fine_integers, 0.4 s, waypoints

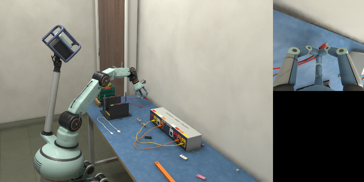R 684 4 866, 28 -43 -86, -49 -83 26, 0, tips 0 -8 133, 5 3 131, -7 6 133. Base. Camera -724 -1490 1669, 62 71 -34, 76 -65 2
68364,444,86566,26453,-6256,5386,0,0,-815,13265,544,326,13109,-736,561,13298,0,0,0

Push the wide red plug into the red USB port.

65305,-157,89017,27519,-5873,4439,0,0,380,12358,-806,-473,11905,760,-438,11889,-3,-4,-2
